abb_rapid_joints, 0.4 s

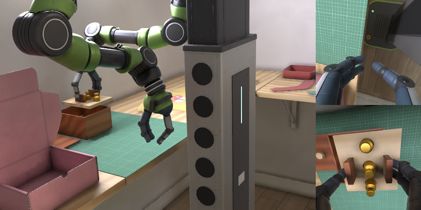R joints -13 5 90 42 -84 103, 484 -40 147, 0 6 -100, 0 -100 -6, 82, tips 0 -49 145, 12 50 147, -12 50 147. L joints -95 -45 120 31 -73 91, 43 136 98, 17 1 -99, -98 -7 -17, 16, tips 0 17 146, 12 -16 147, -12 -16 147. Torso joints 785. Base. Camera -636 1081 551, 55 -78 -29, -83 -56 -6
T_ROB_R: MoveAbsJ [-13.5,4.9,89.7,42.3,-84.2,102.8], vmax, fine, tool0;
T_ROB_R: g_MoveTo 82.0;
T_ROB_R: Set_thumb [0.0,-49.2,145.1];
T_ROB_R: Set_index [11.5,49.9,146.7];
T_ROB_R: Set_middle [-11.5,49.9,146.5];
T_ROB_L: MoveAbsJ [-95.1,-44.9,120.1,31.2,-72.5,90.5], vmax, fine, tool0;
T_ROB_L: g_MoveTo 15.5;
T_ROB_L: Set_thumb [0.0,17.0,145.6];
T_ROB_L: Set_index [11.5,-15.6,146.7];
T_ROB_L: Set_middle [-11.5,-15.6,146.9];
Set_torso [784.6];
Set_base [0.0,0.0,0.0];

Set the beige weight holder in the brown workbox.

T_ROB_R: MoveAbsJ [-17.0,4.9,90.1,39.1,-81.7,104.4], vmax, fine, tool0;
T_ROB_R: g_MoveTo 67.0;
T_ROB_R: Set_thumb [0.0,-21.7,141.4];
T_ROB_R: Set_index [11.5,27.0,144.8];
T_ROB_R: Set_middle [-11.5,26.9,144.6];
T_ROB_L: MoveAbsJ [-95.3,-44.9,120.1,31.1,-72.4,90.7], vmax, fine, tool0;
T_ROB_L: g_MoveTo 15.7;
T_ROB_L: Set_thumb [0.0,16.9,145.6];
T_ROB_L: Set_index [11.5,-15.5,146.7];
T_ROB_L: Set_middle [-11.5,-15.5,146.9];
Set_base [-0.1,-0.1,0.0];
